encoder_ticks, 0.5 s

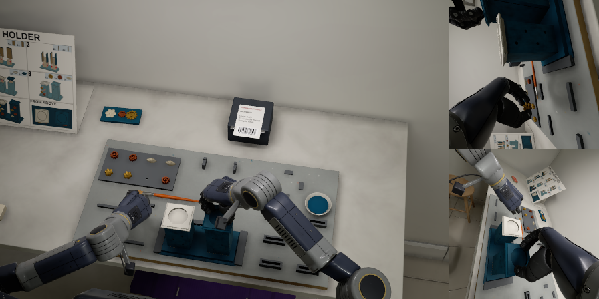R joints 35 87 -69 90 91 -74 -5, 508 -52 186, 0 0 -100, 50 86 0, 41, tips 14 19 124, 23 74 125, 6 75 125, -10 40 66, -21 39 60. L joints 54 65 -88 117 20 -70 -1, 536 190 103, 55 49 -68, -67 74 0, 14, tips 16 -33 124, 24 -61 125, 6 -62 125, -9 -40 59, -20 -38 55. Torso joints 488. Base. Camera -311 -239 1621, 57 12 -81, 18 -98 -2
2447,3040,1259,3076,3078,1210,1987,41,14,19,124,23,74,125,6,75,125,-10,40,66,-21,39,60,2660,2788,1046,3378,2272,1247,2038,14,16,-33,124,24,-61,125,6,-62,125,-9,-40,59,-20,-38,55,488,0,0,2048

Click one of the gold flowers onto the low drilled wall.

2450,3033,1248,3078,3074,1218,1983,43,15,18,125,23,75,126,6,75,126,-10,40,66,-22,39,60,2735,2831,906,3512,2168,1295,1941,0,16,-43,120,23,-58,124,6,-57,123,-9,-40,59,-20,-39,54,486,0,0,2048
